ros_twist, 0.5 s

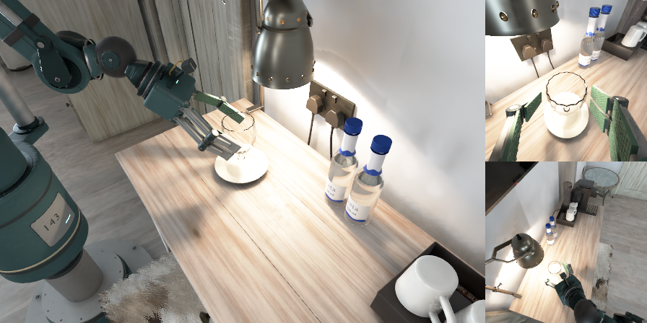R 665 168 910, 78 7 -63, 7 -100 -2, 112. Camera 841 -397 1383, -19 69 -70, 97 22 -6

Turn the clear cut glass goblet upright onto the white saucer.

twist: {linear: {x: -0.034, y: -0.003, z: 0.028}, angular: {x: 0.00, y: 0.00, z: 0.00}}
gripper: {position: 0.112}
